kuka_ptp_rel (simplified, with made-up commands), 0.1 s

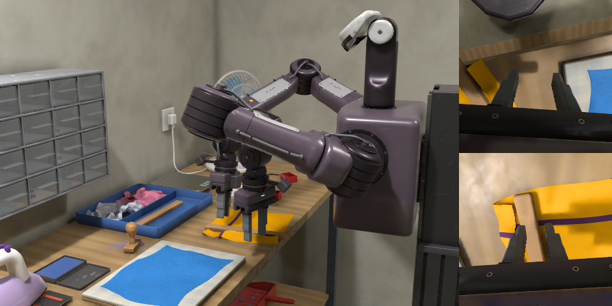R joints 118 27 -121 103 -58 22 -11, 482 -71 869, 0 16 -99, -3 -99 -16, 25. L joints 116 28 -106 130 -73 16 171, 334 68 882, 0 0 -100, 35 94 0, 45. Torso joints 621. Base. Camera -99 1254 1405, 38 -89 -24, -92 -39 -1

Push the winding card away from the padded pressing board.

R: PTP_REL {A1 0.44, A2 -2.25, A3 0.27, A4 0.46, A5 -1.46, A6 0.38, A7 0.78}
R: GRIP(34.0)
L: PTP_REL {A1 -0.01, A2 -0.05, A3 -0.01, A4 -0.06, A5 0.00, A6 0.02, A7 -0.02}
